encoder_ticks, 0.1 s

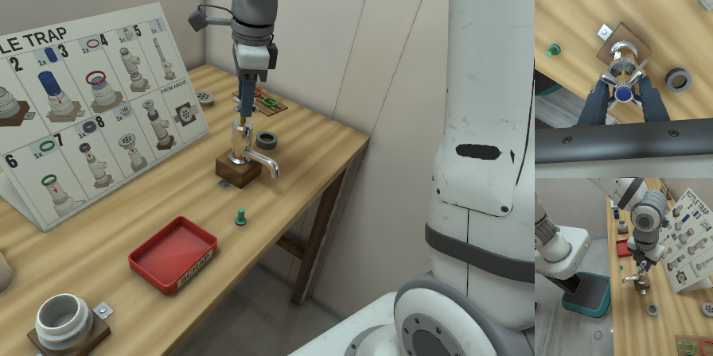R joints 6 22 106 0 53 -73, 556 -53 991, 0 0 -100, 92 -39 0, 32. Torso joints 482. Camera 51 268 1332, 59 -47 -65, -53 -84 12
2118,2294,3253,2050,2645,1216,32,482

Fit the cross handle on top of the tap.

2118,2297,3255,2050,2640,1216,0,482
